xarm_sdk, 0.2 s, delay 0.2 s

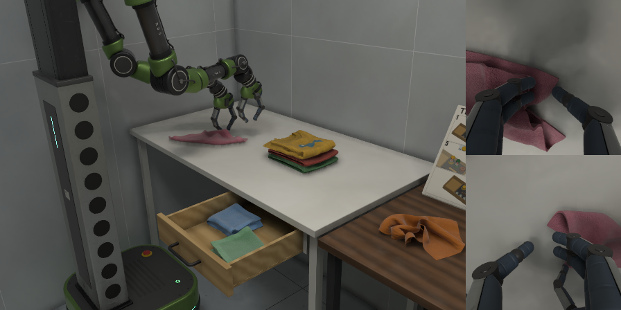R 568 -141 877, -4 7 -100, -95 29 6, 26, tips 0 -22 145, 12 21 147, -12 21 146. L 533 0 809, -8 -3 -100, 96 -28 -6, 23, tips 0 21 146, 12 -20 146, -12 -20 146. Base. Camera -599 -1566 1479, 55 74 -38, 79 -61 -5
right.set_servo_cartesian([568.0, -140.8, 876.6, 176.6, 2.9, -107.2])
right.set_gripper_position(176)
right.move_thumb(0.0, -22.2, 145.2)
right.move_index(11.5, 21.0, 146.6)
right.move_middle(-11.5, 21.0, 146.4)
left.set_servo_cartesian([533.3, -0.4, 808.8, -176.3, 2.9, 74.1])
left.set_gripper_position(157)
left.move_thumb(0.0, 20.8, 145.6)
left.move_index(11.5, -19.6, 146.4)
left.move_middle(-11.5, -19.6, 146.4)
base.move(0.0, 0.0, 0.0)

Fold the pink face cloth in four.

right.set_servo_cartesian([567.9, -140.8, 876.7, 176.6, 2.9, -107.2])
right.set_gripper_position(179)
right.move_thumb(0.0, -22.2, 145.3)
right.move_index(11.5, 20.9, 146.7)
right.move_middle(-11.5, 20.9, 146.5)
left.set_servo_cartesian([534.9, -0.5, 795.5, -176.4, 2.9, 74.1])
left.set_gripper_position(161)
left.move_thumb(0.0, 21.1, 145.6)
left.move_index(11.5, -19.9, 146.5)
left.move_middle(-11.5, -20.1, 146.3)
